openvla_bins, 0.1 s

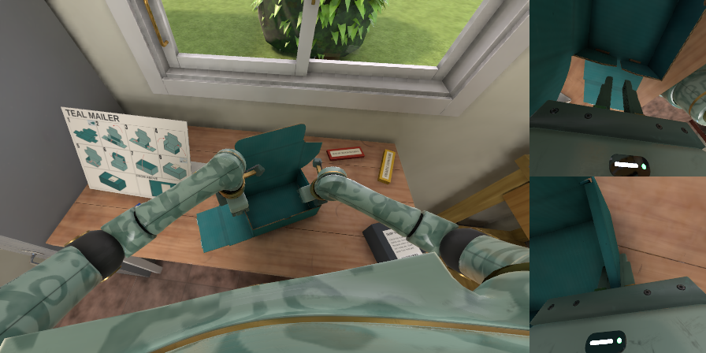R 154 68 735, -13 23 96, 94 -27 19, 9. L -83 97 621, 1 55 84, 39 77 -51, 19. Base. Head -10 56. Camera 671, 0 -55 -83

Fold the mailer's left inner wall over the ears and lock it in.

128 128 128 129 127 128 0 119 131 126 133 120 110 0 128 128 128 128 128
